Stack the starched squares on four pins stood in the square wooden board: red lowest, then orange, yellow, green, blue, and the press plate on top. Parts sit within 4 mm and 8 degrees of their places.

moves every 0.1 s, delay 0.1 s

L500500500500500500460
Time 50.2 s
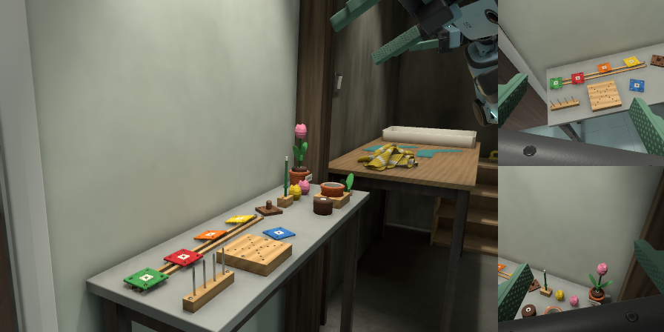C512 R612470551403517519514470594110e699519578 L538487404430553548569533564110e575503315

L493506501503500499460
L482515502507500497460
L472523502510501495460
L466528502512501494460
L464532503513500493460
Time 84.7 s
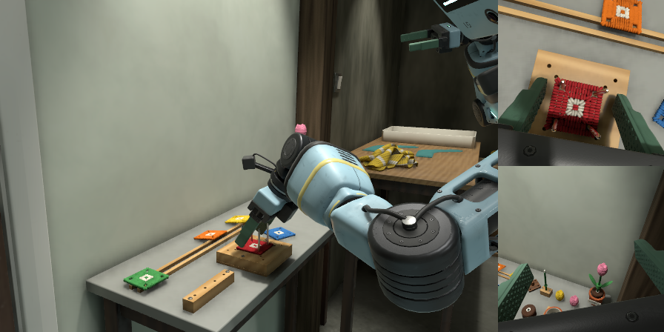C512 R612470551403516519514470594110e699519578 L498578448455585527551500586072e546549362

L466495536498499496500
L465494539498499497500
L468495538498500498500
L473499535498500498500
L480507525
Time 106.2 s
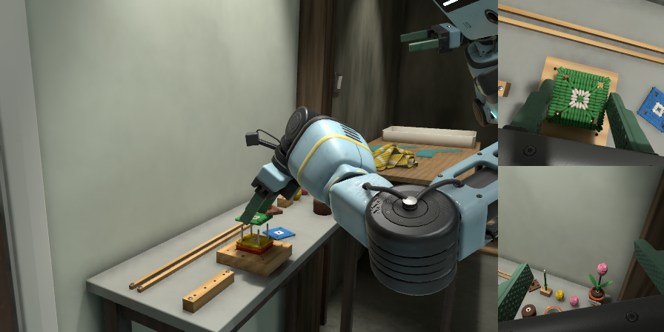C512 R612470551403517519514470594110e699519578 L502568444453584527550500587057e546543357

hold
L499503500
L499506500
L500506500
L500505500
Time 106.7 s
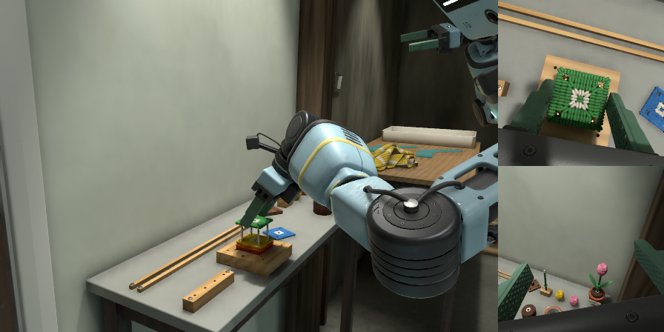C512 R612470551403517519514470594110e699519578 L502570444453584527550499587057e546544357

L500504500
L500504500
hold
hold
hold
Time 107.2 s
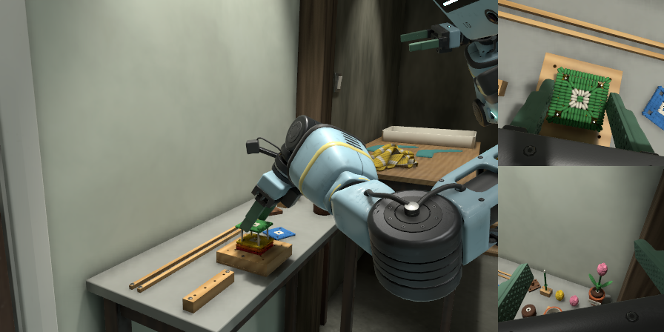C512 R612470551403517519514470594110e699519578 L502571444453584527550499587057e546545356

L501505500499500500500
L501511500
L501514500
L501513500500501500500
L501511500
L501508500
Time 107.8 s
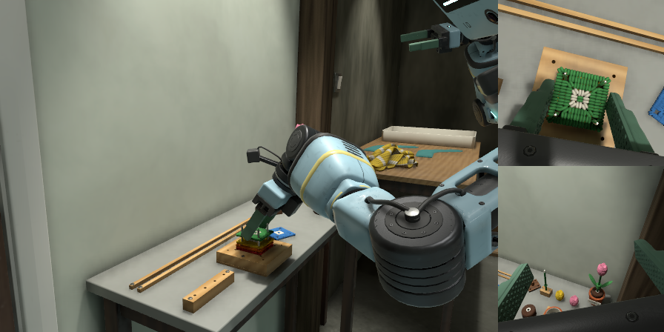C512 R612470551403517519514470594110e699519578 L502577444453584527550500586057e548547356

L500504500
hold
hold
L500501500500500500515
hold
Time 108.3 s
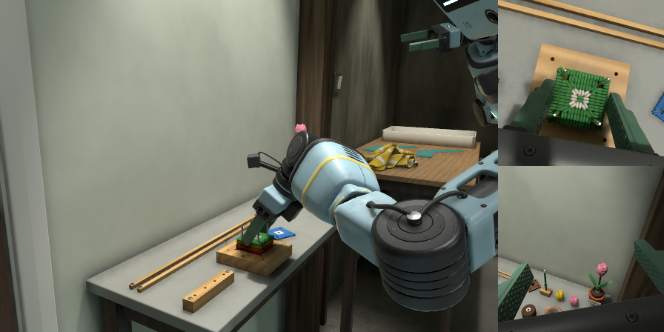C512 R613470551403516519514470594110e699519578 L503578444453584527550500586059e548547356

hold
hold
L500500500
hold
hold
L501488501500502499500
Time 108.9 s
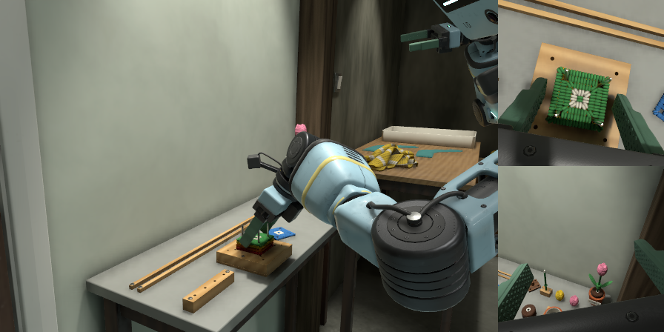C512 R612470551403517519514470594110e699519578 L503579444453584527550500586072e548547356

L503477504500504499500
L510472514500508500500
L520476526499511500500
L525484535499512499500
L526495541499513499500
